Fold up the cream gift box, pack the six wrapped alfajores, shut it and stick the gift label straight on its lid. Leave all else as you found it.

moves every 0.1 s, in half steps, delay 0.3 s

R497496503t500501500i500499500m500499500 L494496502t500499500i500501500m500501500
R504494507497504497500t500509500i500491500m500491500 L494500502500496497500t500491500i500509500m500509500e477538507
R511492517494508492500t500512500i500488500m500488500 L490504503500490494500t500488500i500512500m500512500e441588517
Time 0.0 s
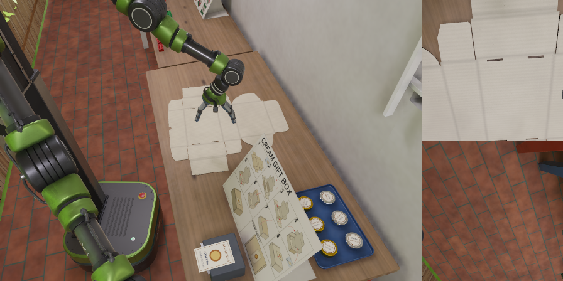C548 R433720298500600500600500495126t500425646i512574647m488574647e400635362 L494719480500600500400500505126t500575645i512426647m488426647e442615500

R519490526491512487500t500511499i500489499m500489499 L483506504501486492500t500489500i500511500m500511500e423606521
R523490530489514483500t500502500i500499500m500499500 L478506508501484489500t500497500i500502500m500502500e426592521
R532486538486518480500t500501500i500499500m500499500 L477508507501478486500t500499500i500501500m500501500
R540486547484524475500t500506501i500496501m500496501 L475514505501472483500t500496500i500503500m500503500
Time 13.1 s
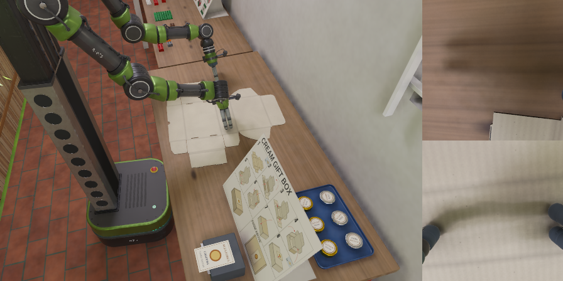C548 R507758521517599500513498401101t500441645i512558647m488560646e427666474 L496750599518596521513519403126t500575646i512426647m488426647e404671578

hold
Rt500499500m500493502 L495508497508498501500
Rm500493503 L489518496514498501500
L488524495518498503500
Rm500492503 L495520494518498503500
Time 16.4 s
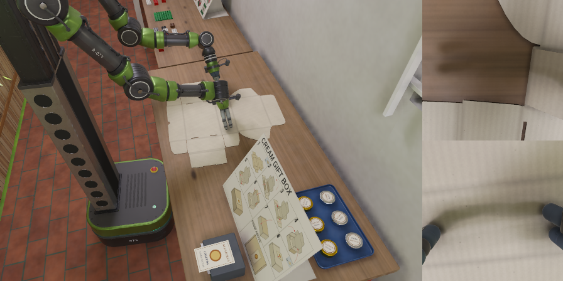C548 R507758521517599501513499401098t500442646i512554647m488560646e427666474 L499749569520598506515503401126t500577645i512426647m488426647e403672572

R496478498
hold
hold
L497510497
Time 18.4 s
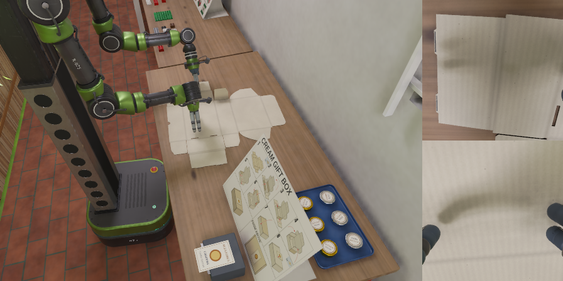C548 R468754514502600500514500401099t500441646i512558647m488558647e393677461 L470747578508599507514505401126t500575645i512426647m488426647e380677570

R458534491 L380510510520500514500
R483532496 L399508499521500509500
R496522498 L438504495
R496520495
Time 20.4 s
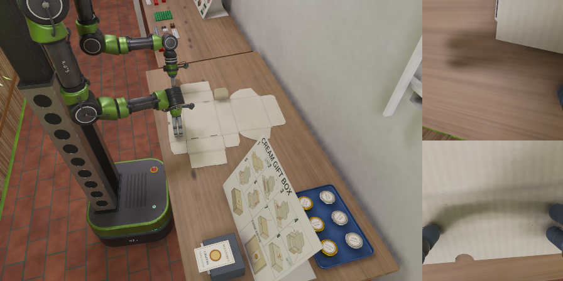C548 R449758511496600499514499401100t500441646i512559646m488558647e381677456 L438753587489595530514531406126t500571647i512426647m488426647e361676565

L498494504480500498500t500509496
L500490506468500496500t500510496
L500490503461500494500
L500488497455502494500t500510495
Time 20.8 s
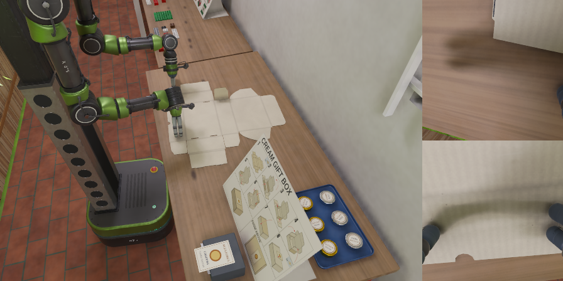C548 R449758511496600499514499401100t500441646i512559646m488558647e381677456 L438753587489596527514528405126t500571647i512426647m488426647e362676564

L502488487454502492500t500511495
Rt500497499 L503488479454500492500t500511494
L505488469454500492500t500512494
L506490458458500494500t500513494
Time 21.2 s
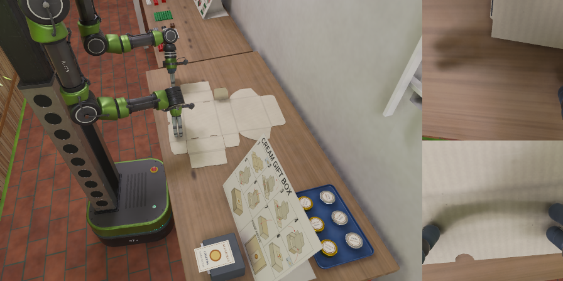C548 R449758511496600498514499401100t500441646i512559647m488558647e381677456 L438751588492599508514509401126t500572647i512426647m488426647e365676564

Ri500496501 L510492447473500496500t500512494
L511494438
Rt500498500 L511490430510500502500t500501499
L513490426528500505500t500496502
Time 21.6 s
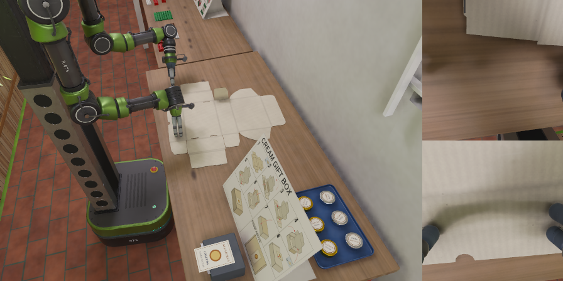C548 R449758511497600498514499401100t500441645i512559647m488558647e381677456 L439749584496598481514481403126t500578644i512426647m488426647e369677565

Rt500499501 L513498423539500506500t500492504
L512508424542500506500t500488507
R496512498 L511522430536500506500t500484509
R496506498t500500501 L511534438529500504500t500480511
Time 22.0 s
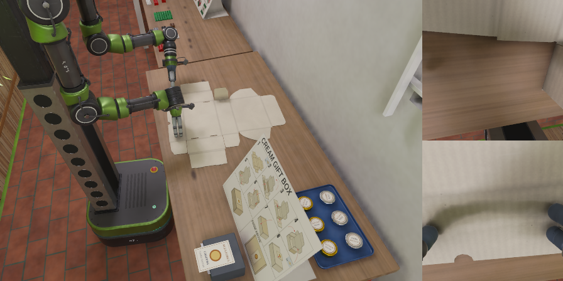C548 R449758511497600498514498401101t500440645i512558646m488558647e381677456 L440747572495598480514481403126t500589638i512426647m488426647e365676564

R496496498 L507546452t500477511
R496484498 L504554468t500475512
R497476500t500501500i500500501 L502544480t500478509
R500472500t500501500i500502500 L500528487503500500500t500487504
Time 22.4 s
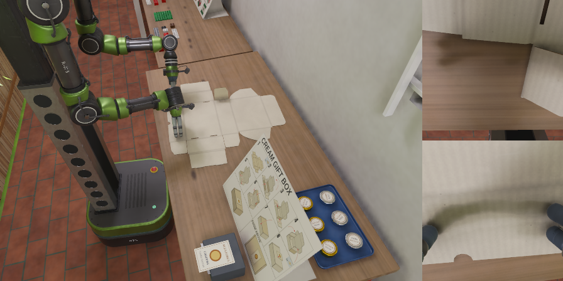C548 R449758510496600498514499401101t500439646i512557647m488558647e381677456 L442749560493600500514501401126t500589638i512426647m488426647e360676566

R500480500t500501499i500502499 L498520494t500493502
Ri500502499 L497520497t500496501
Lt500499500
R502500499 Lt500501500
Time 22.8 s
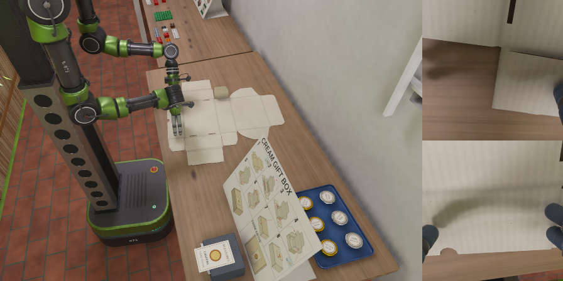C548 R449755511495600499514500401100t500440646i512556648m488558647e380677455 L443755555493600503513504401124t500567649i512426647m488426647e362676568

Lt500503499
R500498497t500496500i500505500m500504500 L497510500t500501498i500504500m500504500
R498490488497504500500t500488500i500513500m500513500 L495472504510500499500t500495497i500512500m500512500
R498482476496508501500t500485500i500515500m500515500 L497428508509502495500t500494498i500511500m500511500
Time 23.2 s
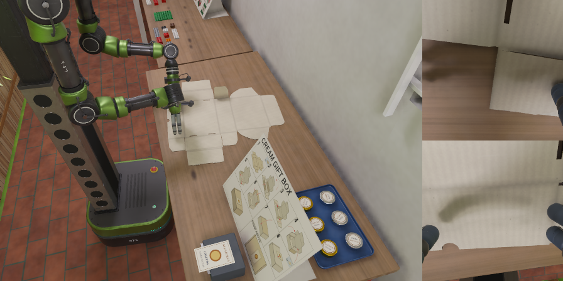C548 R449753511495600499514500401100t500441645i512558647m488558647e380677455 L443755555494600501513502401123t500566649i512426647m488426647e362676567

R498482449493506501500 L499386508505504490500t500494498i500510499m500510499
R502488425492504499500 L499376498501504492500t500495501i500504501m500504501
R506496408490502498500 L502404459497504497500t500483501i500512501m500512501
R509498403489500499500 L508442417496504501500t500475500i500519501m500519501
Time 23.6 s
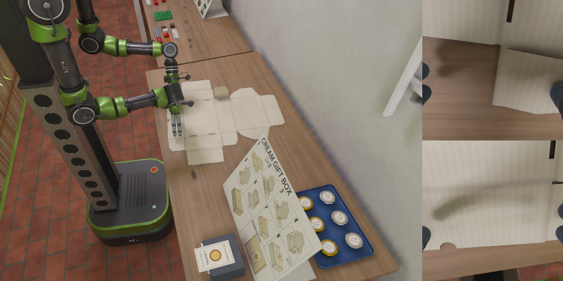C548 R449751508494600498511498401126t500427645i512572647m488572647e378676454 L444748556495600503513504401106t500561646i512438647m488438647e358676567

R512500400489500499500 L515484388494502505500t500481499i500515500m500515500
R514500399490500501500 L515516385495500507500t500514499i500492499m500492499
R512500400490500501500 L511560414495500507500
R509498400489500499500 L505596451t500517499
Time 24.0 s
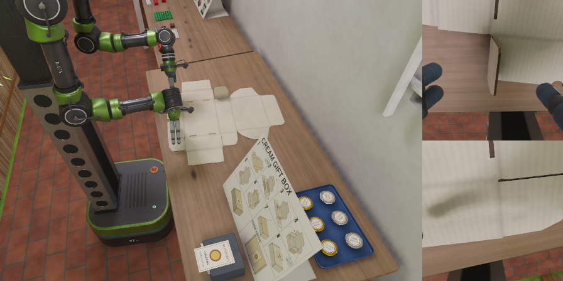C548 R449750494495600493510494401126t500425645i512574647m488574647e374676454 L444734550498600502511503401078t500545647i512450648m488450648e357676568

R509498400489500499500 L502612480
R509498400489500499500 L498610494
R511498402489500499500 L497590500
R510498407489500499500 L496568501
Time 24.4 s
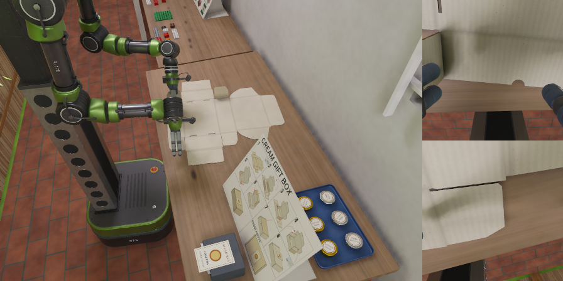C548 R452750477495599488510489401126t500425645i512574647m488574647e372676457 L446741535494600501510502401096t500557646i512443647m488443647e364676570

R507500434 L498538501
R504500465 Li500501500
R502500490496498501500
L497518503t500501500i500503501
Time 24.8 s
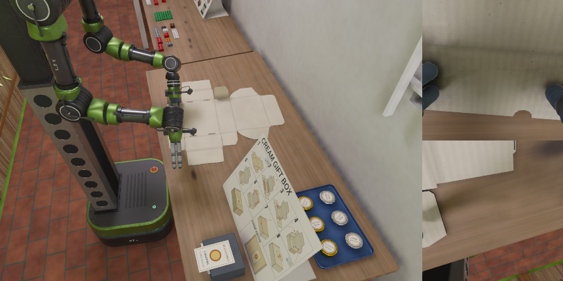C548 R453750460495598483510483402126t500425645i512574647m488574647e373676460 L446758534494600500511501401100t500559646i512441646m488442647e367677569

hold
R503502500 Li500504501
R506510498492500499500 Li500504502
R509518495485500497500
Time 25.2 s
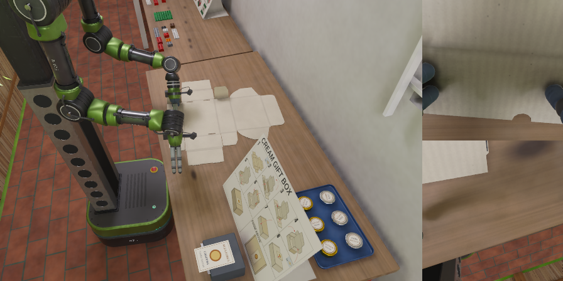C548 R453750455495598480511481402126t500425645i512574647m488574647e374676460 L446758533495600500511501401100t500559645i512440646m488442647e367677569

R506522498482500497500 Li500505502
R504520502482500497500 L497518503498500501500t500502501
R501512510486500499500 Li500506502
R499506517492500499500 Lm500500499
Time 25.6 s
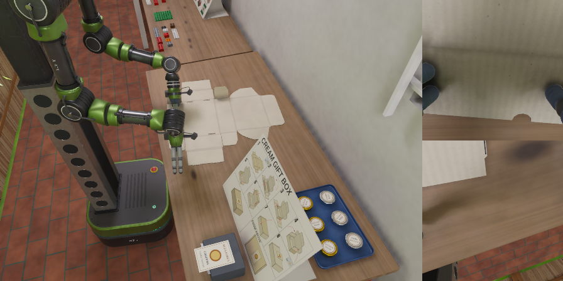C548 R454752454496597475511475404126t500425645i512574647m488574647e375676459 L446758533495600500511501401100t500558645i512440646m488442647e367677569

R497506518494500500500 Lt500502500i500506502
R497508515 Li500506502
R498506510t500496499 Li500507502
R500506506t500494498
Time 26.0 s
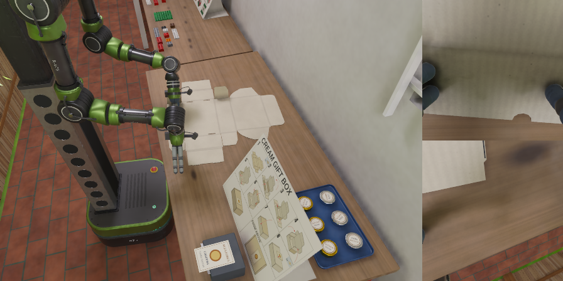C548 R454753455497595468510469406126t500427646i512574647m488574647e375676459 L446758534496600500511500401100t500559646i512440646m488442647e367677569

R498502501501500502500t500492497 Lt500502499m500500501
R500498500510500502500t500491496 Li500508502
R499494496521500503500t500490496
R500492494531500505500t500489496 Lt500502500
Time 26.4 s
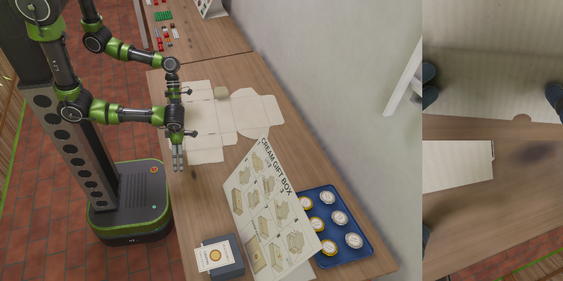C548 R454753457497595468510469406126t500430648i512574647m488574647e374676458 L446758534496600500511500401100t500559646i512440646m488442646e367677569

R500490497539500506500t500489495 Li500509502
R500490503545500506500t500488494
R499488511548500507500 Li500509503
R498488520548500507500t500488494 Li500510503
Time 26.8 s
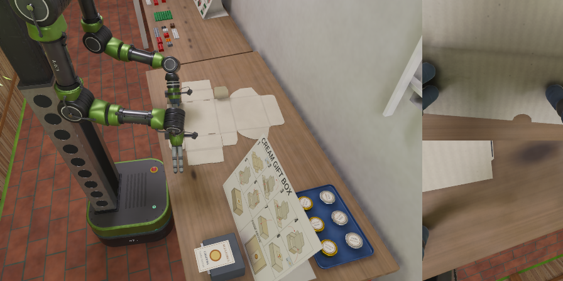C548 R454752456496597478510478403126t500429648i512574647m488574647e375676459 L446758534496600501511501401100t500559645i512440646m488442647e367677570

R498488531545500506500t500488494
R497490542541500505500t500488494 Lt500503500
R494492555527500504500 Li500511502
R492494562510500502500
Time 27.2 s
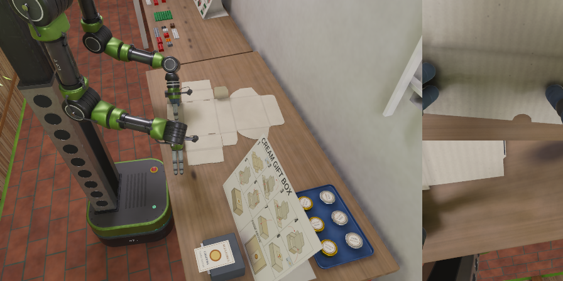C548 R454750457493600504511505401126t500427646i512574647m488574647e380677460 L446758533496600501511501401100t500559645i512440646m488442647e367677569

R493490569489500499500t500499500 Li500511502
R491492573473500496500t500504502 Li500511502
R491498576464500494500t500508504 Lt500502501
R491508576461502494500t500512506
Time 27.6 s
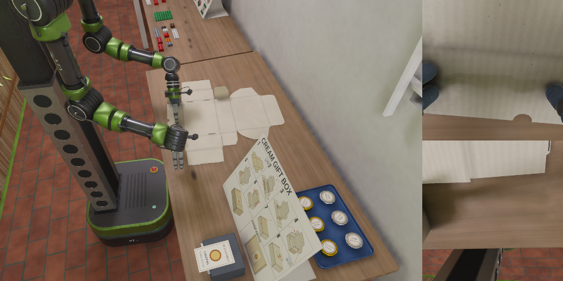C548 R453748466490597523511524403126t500414640i512574647m488574647e381677460 L446758534496600501511501401100t500559645i512441647m488442647e367677570

R492522570464502494500t500516508 L497514500
R492534562471500496500t500519510 L497506500t500501500i500507502
R495546546480500498500t500522511 L499496498t500496500i500505501m500503500
R497552534t500523511 L499486498t500491501i500506501m500506501
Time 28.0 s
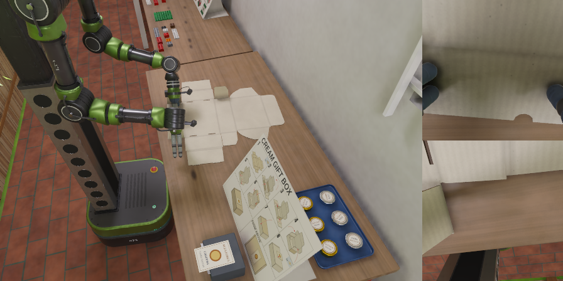C548 R452747478492599506511507401126t500410637i512574647m488574647e374676459 L446758534496600501511501401101t500560646i512442647m488442647e367677570

R497544518t500521508 L499476498t500488501i500504500m500508501
R498528513 L497470500t500502499i500495499m500498499
Rt500505502 L496478501m500495499
Rt500502501
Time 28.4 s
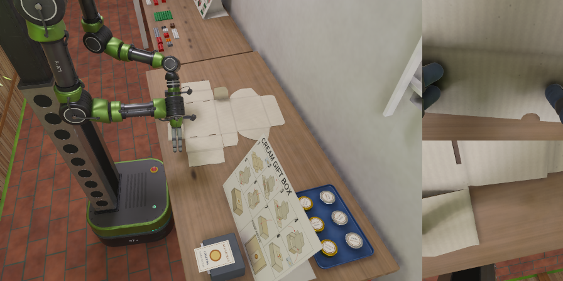C548 R451754487493600494511494401126t500428647i512574647m488574647e375676456 L446757534495600501511501401094t500557646i512447648m488444647e366677570

R496518501t500499500
Rt500497499
Rt500495498
Rt500493498
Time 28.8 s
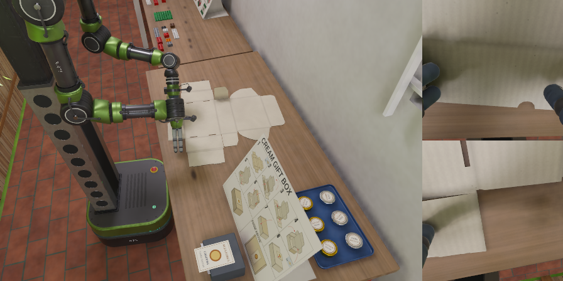C548 R451755489494600497511497401122t500435649i512574647m488574647e376676456 L445753534495600500511500401097t500558646i512443647m488443647e365676570

Rt500493498
Rt500494498 L500500503
Rt500497499 L498500504
hold
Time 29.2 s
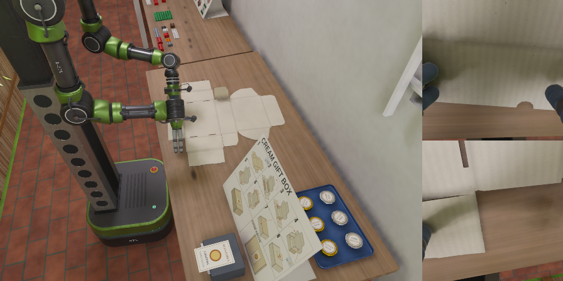C548 R451755489494600497511498401126t500431648i512574647m488574647e376676456 L446753534494600500511500401099t500559645i512443647m488442647e365677570

hold
hold
R513474497t500501500 L539502506502500496500
R536442493t500502500 L579502512501500492500
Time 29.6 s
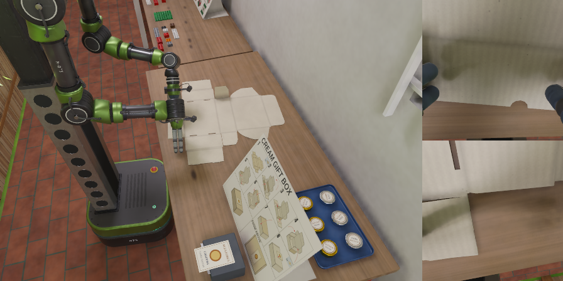C548 R451756489493600496510497401126t500423645i512574647m488574647e376676456 L446753534494600500511500401099t500559645i512443647m488442647e365677570

R569434483493500498500 L608502516501500489500
R594454472497500497500 L614502516502500487500
R604480456499500493500 L614502513501500486500
R605494444500500487500 L614500513501500486500
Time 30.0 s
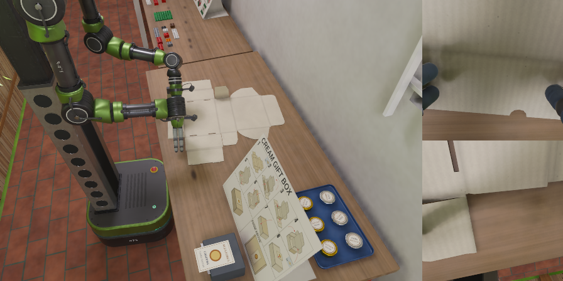C548 R453752489493600494511495401126t500424645i512574647m488574647e377676456 L451754535496600500511500401099t500559645i512443647m488442647e370677569

R598502433502500480500 L612500515501500486500
R592506426502498475500 L612500515503500485500
R590508423502498472500 L612500515503500485500
R591508425499498472500 L610500514502500487500
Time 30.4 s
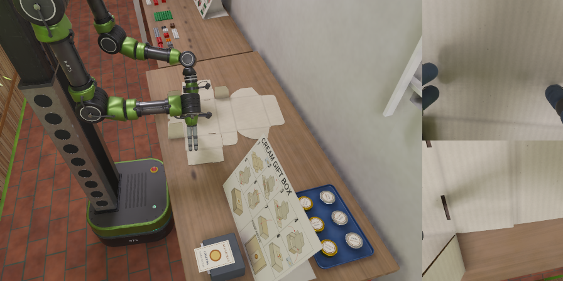C548 R473747480498600494510494401126t500425645i512574647m488574647e391677459 L474754537505600500511500401099t500559645i512443647m488442647e389675566

R597508435495498475500 L600508515501500489500
R605508450490498479500 L584518512502500490500
R611508473483500486500 L553528507
R610508493478500490500 L524532503
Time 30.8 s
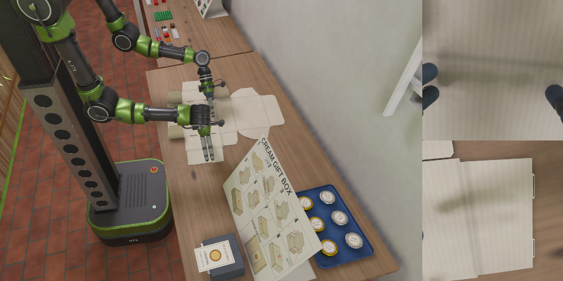C548 R489748467514599495510494401126t500425645i512574647m488574647e400676457 L494755539512599502511500401099t500559645i512443647m488442647e406671565

R578504502 L504524502500500497500
hold
R511500504 Lm500503502
hold
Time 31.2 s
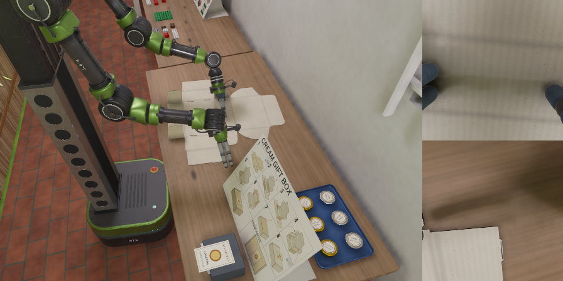C548 R507750462521597487510485402126t500425645i512574647m488574647e412673457 L504758540515599503511501401100t500559645i512443647m488440645e414667564

Lm500504502
Lt500501501
Lm500504503
R501500502 Lm500505503
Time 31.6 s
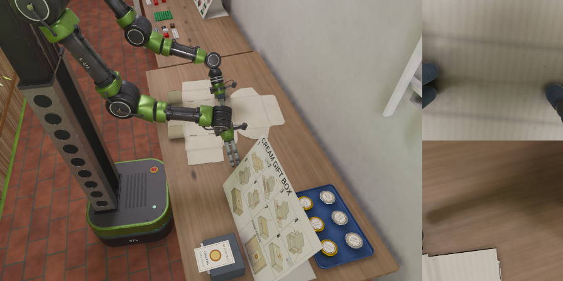C548 R511750462523596484510481402126t500425645i512574647m488574647e417671457 L504758540516599503511501401100t500559645i512443647m488440645e415667564

R504502502 L495522504
hold
Lm500505502
R501500502
Lm500506502
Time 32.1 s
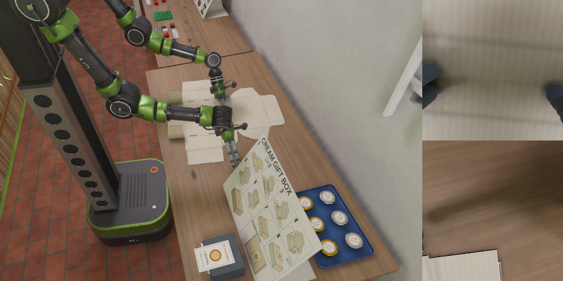C548 R512750462523596484510481402126t500425645i512574647m488574647e418671457 L504758540516599503511502401100t500559646i512443647m488441646e415667564

hold
R500504497494500500500 Lm500506503
R499512493486500499500
R499520493480500498500
R499522498480500498500 Lm500506502
R500516506485500497500 Lm500507502
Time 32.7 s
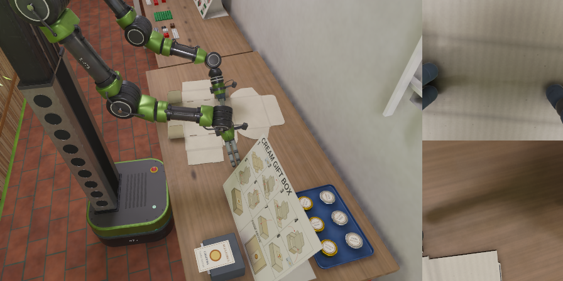C548 R512750462523596483510480402126t500425645i512574647m488574647e418671457 L504758540516599503511502401100t500560646i512443647m488441646e415667564

R499510514489500499500
R499506517 Lt500500499
R497508518494500500500t500499500
R499508514t500497500 Lt500499500
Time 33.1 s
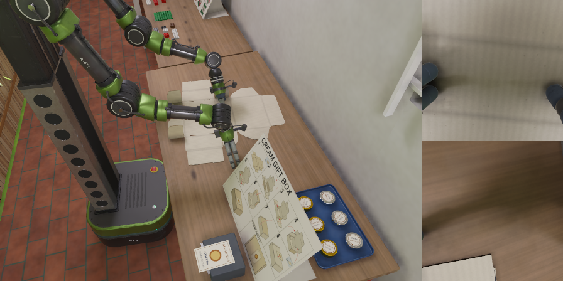C548 R512753461524593473510470405126t500425645i512574647m488574647e418671459 L504758540516599504511502401100t500560646i512443647m488441647e415667564

R498506510t500495499
R498504504500500503500 Lm500508502
R498500501505500503500t500493497
R499498498515500503500
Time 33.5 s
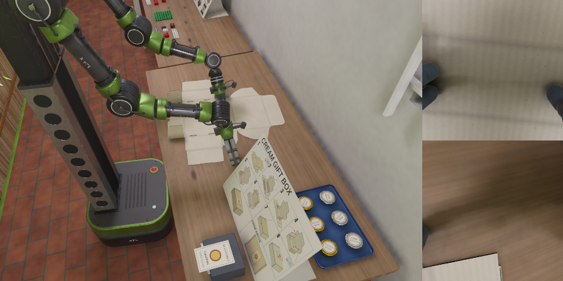C548 R511753463525593471509468406126t500429647i512574647m488574647e417672460 L504758540516599504511503401100t500559645i512443647m488441647e416667564

R500494497527500504500t500492496
R500492497535500504500t500491496
R502490499542500506500t500490495 Lt500499501m500509502
R500490506545500506500t500490495
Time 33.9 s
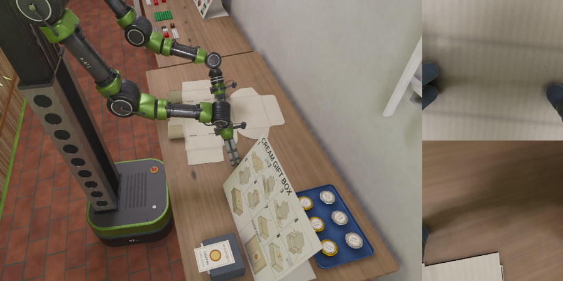C548 R511753463523594474509471405126t500429647i512574647m488574647e417672459 L504758540516599504511502401100t500560645i512443647m488441646e415667564

R499488517548498507500t500489495
R498488528546498505500t500489495
R497490539546500505500t500488495 Lm500510502
R493492551535500504500t500487494
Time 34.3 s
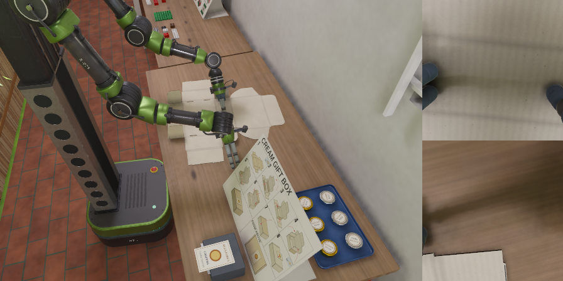C548 R511751462521598496509494401126t500428647i512574647m488574647e419671455 L504758540516599504511502401100t500559645i512443647m488441646e415667564

R492494559521500503500t500488494
R492496567498500501500 Lm500511503
R491494573480500498500t500501500
R490496577465498496500t500505503
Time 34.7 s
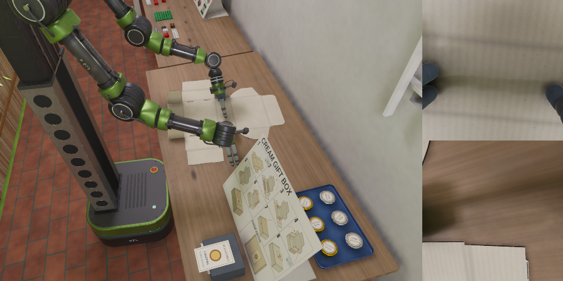C548 R511748467519596522510521403126t500421644i512574647m488574647e423669452 L504758540516599504511502401100t500559645i512443647m488440646e415667564

R489504580459500495500t500510506 Lt500498501
R488518576459500495500t500514508 L496520501
R490530569465500496500t500518509 L496514501m500510502
R493542556473498496500t500521510 L496506501496502498500
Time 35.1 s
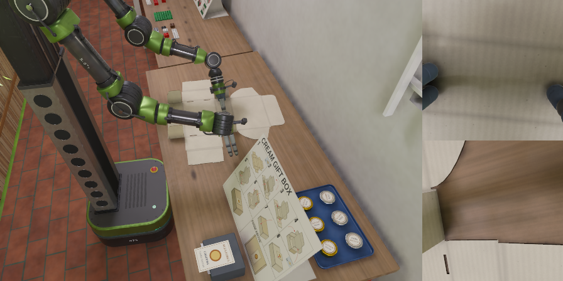C548 R510746479519597518510516402126t500410638i512574647m488574647e419671457 L504758541516599504511502401101t500560645i512443647m488442646e415667564

R495554541t500523511 L496494501t500497500m500510502
R497552524t500524510 L497484500t500496500
R498538513t500520508 L494476500t500500499m500503501
R495518507 L493474498m500497500
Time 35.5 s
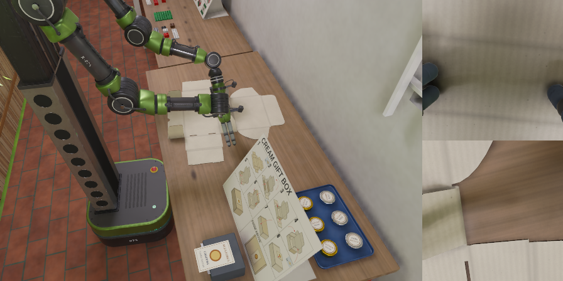C548 R508749492521598499510497401126t500413639i512574647m488574647e416672463 L504758541516599504511502401100t500560646i512443647m488443647e415667564

R493516501t500509503 Lt500502500m500492499
Rt500507502 Lm500492498
Rt500505502 Lm500494498
Rt500503501 Lm500497499
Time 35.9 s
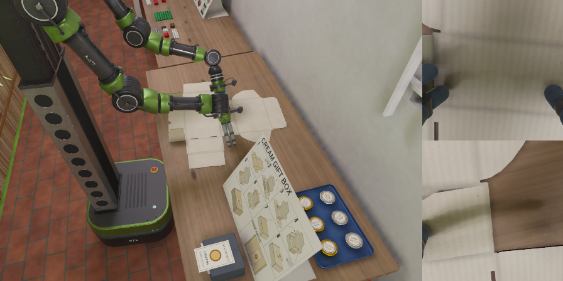C548 R509755495522598498510496401126t500430648i512574647m488574647e418671464 L504754541516599502510501401094t500558645i512443647m488451648e412668564

R495516497t500502501
Rt500501500
Rt500501500
Rt500499500 L499498498
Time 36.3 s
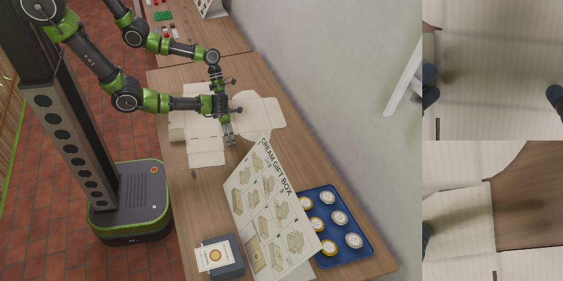C548 R509755496522598499510497401126t500431648i512574647m488574647e418671464 L503754541517599502510500401099t500559646i512443647m488443647e412669564

Rt500499500
Rt500498500
Rt500497499
Rt500497499
Rt500496499
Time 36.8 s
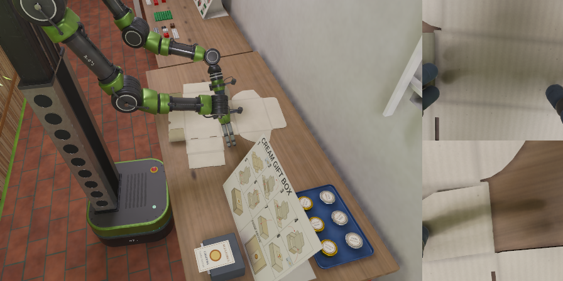C548 R509755495522598499510497401126t500429647i512574647m488574647e418671464 L503753540517599502510500401099t500559646i512443647m488442647e412669564

R494508502t500501499i500496500m500496500 L494500500
R496478501t500509499i500488500m500488500 L475500490500500503500
R499440498 L452500478498500504500
R502408496t500499500i500490499m500490499 L433500468500500506500
R500398494495500504500t500492499i500490499m500490499 L425498464500500506500
